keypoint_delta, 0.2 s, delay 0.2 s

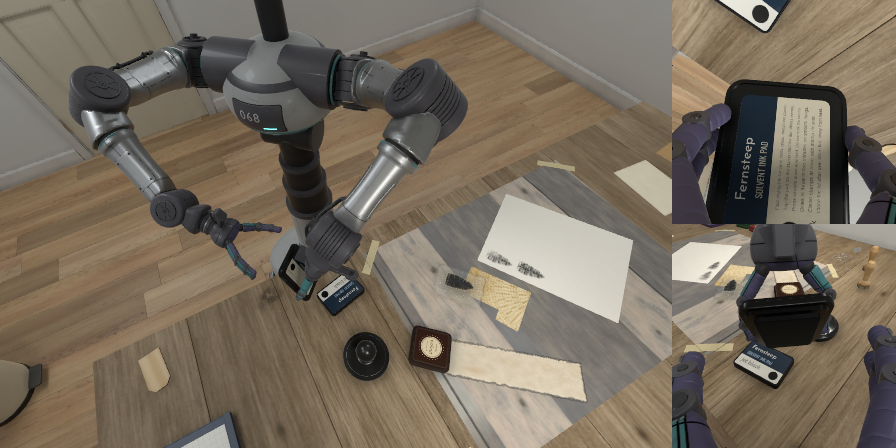R -166 502 277, 88 34 -35, -34 -9 -94, 83, tips 0 -50 96, 8 49 97, -8 49 97. L -94 555 245, -36 93 8, -34 -5 -94, 62, tips 0 38 96, 8 -33 97, -8 -37 97. Camera 685, -6 84 54, 100 7 0

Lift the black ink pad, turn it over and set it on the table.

R522494489492518505495517504 L500500500506501514496499486t500472496i500518498m500526497
